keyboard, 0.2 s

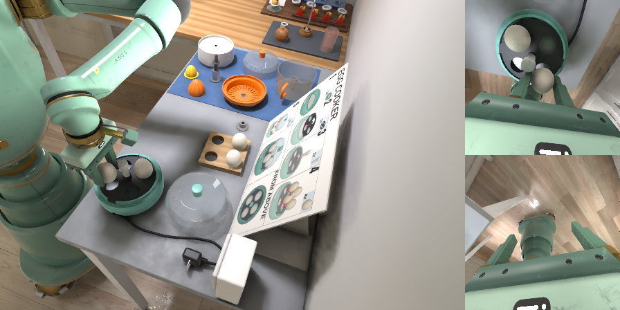R -495 561 181, 0 100 0, -75 0 -67, 110. L -248 553 374, 1 100 0, -33 0 -95, 42. Base. Camera 1517, 5 78 62, 100 -7 0

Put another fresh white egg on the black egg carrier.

L> a1 f5 e1 x2
